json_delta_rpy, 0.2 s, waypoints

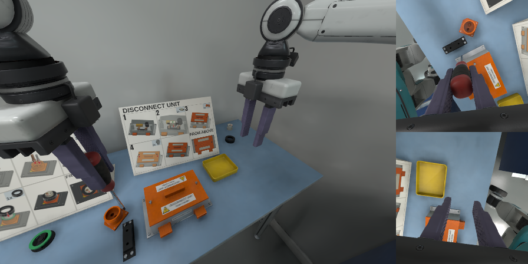R 442 -209 1115, 0 -1 -100, -95 -30 1, 42. L 354 157 1121, 2 -2 -100, 100 -2 2, 29. Base. Camera 157 -12 1344, 82 -12 -57, -14 -99 0

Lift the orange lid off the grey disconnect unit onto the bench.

{"right": {"position": {"x": -4.7, "y": 52.1, "z": -25.0}, "rotation": {"roll": 0.4, "pitch": -0.1, "yaw": 0.0}}, "left": {"position": {"x": -26.6, "y": 32.0, "z": 13.0}, "rotation": {"roll": 0.2, "pitch": 0.7, "yaw": -0.8}, "grip": 0.00}}
